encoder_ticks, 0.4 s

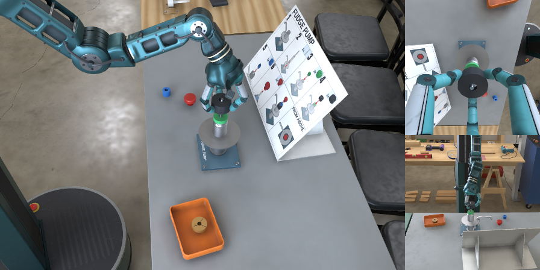R joints 17 34 77 -19 -76 -153, 585 -188 1015, 0 0 -100, -70 71 0, 48, tips 0 -32 151, 28 16 152, -29 17 152. Torso joints 811. Base. Camera 231 -889 1817, 25 59 -77, 93 -37 2
2238,2436,2930,1836,1182,309,48,0,-32,151,28,16,152,-29,17,152,811,0,0,2048

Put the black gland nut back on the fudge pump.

2252,2408,2860,1893,1303,241,34,0,-2,137,-10,-5,127,10,-5,127,811,0,0,2048
